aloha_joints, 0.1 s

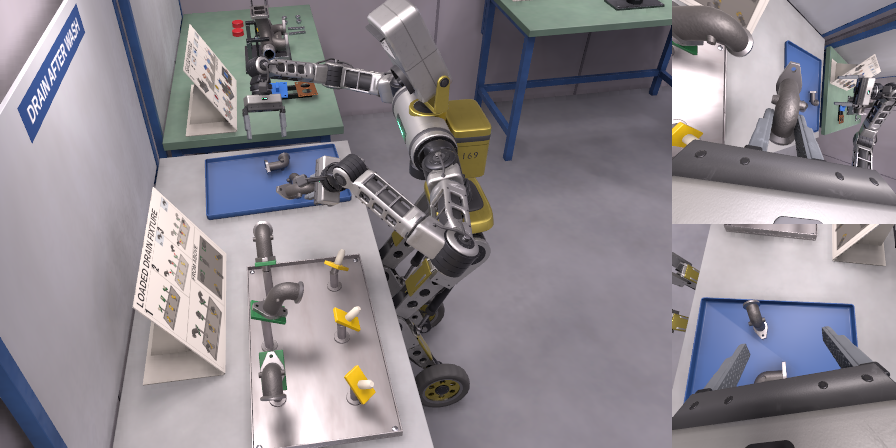R joints 75 50 -55 83 -71 93 -74, 493 -207 193, -2 59 -81, 95 27 17, 102. L joints 73 83 -47 127 -66 64 46, 386 208 273, 41 -63 -66, -15 -76 64, 30. Torso joints 347. Base. Camera 435 1419 1176, -7 -76 -64, -99 11 -3
[1.279, 1.454, -0.825, 2.214, -1.147, 1.115, 0.800, 0.27, 1.314, 0.869, -0.966, 1.453, -1.236, 1.628, -1.291, 0.92, 0.347, 0.000, 0.000, 0.000]

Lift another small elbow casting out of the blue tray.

[1.261, 1.666, -0.806, 2.250, -1.056, 1.151, 0.646, 0.18, 1.286, 0.944, -1.000, 1.451, -1.300, 1.663, -1.316, 0.92, 0.347, 0.000, 0.000, 0.000]
